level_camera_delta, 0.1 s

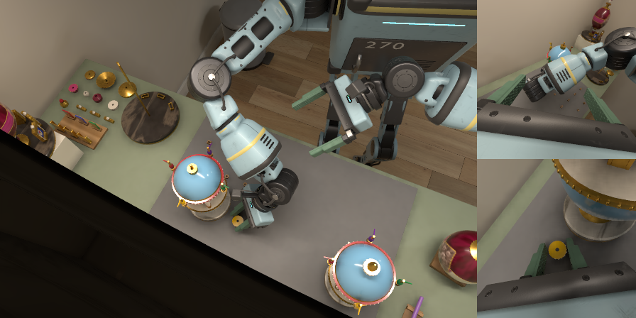R -100 1025 272, -60 77 -20, -30 1 95, 37. L 81 707 387, -84 49 -22, -24 1 97, 110. Base. Camera 1051, -9 91 41, 100 9 0

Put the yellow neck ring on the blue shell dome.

R500500500500500500489 B500500500
